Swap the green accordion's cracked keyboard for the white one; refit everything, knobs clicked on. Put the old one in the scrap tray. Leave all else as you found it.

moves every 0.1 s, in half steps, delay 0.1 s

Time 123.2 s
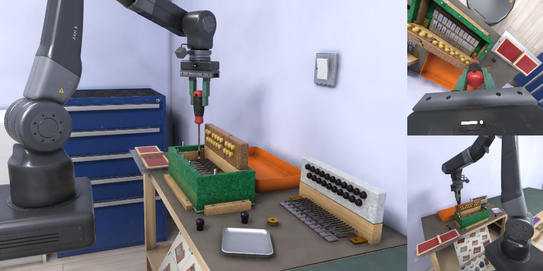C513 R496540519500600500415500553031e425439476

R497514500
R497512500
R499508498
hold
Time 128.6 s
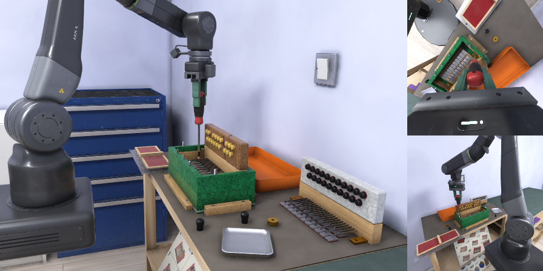C513 R496540520500600500543500590031e426439477

R500498497500606500500
R499498498500604500500
R499500498500604500500
R499500498500606500500
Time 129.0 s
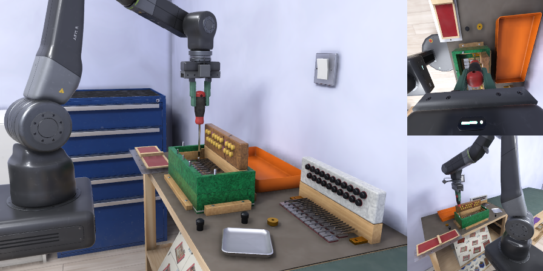C513 R496540520500600500597500522031e426439477

R499498498500606500500
R497498495502604499500
R497498495502604499500
R499498496501606502500
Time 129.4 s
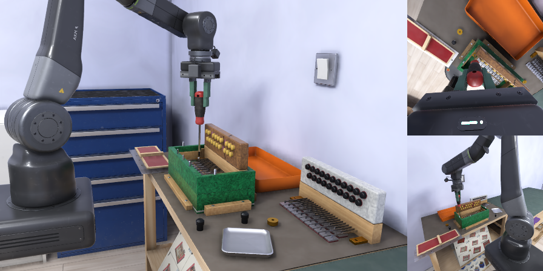C513 R496540519501600500584500445031e426439477

R499498496501606502500
R497500500500604500500
R497498500500604500500
R497498500500606500500
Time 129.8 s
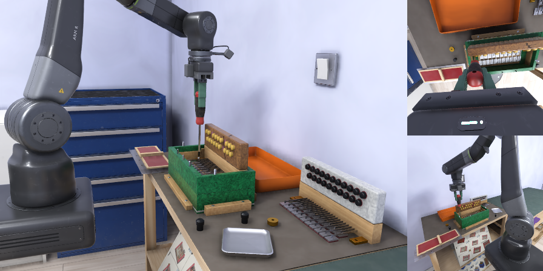C513 R496540519500600500519500402031e426439476

R497498500500606500500
R497498500500604500500
R497498500500604500500
R499500498500606500500
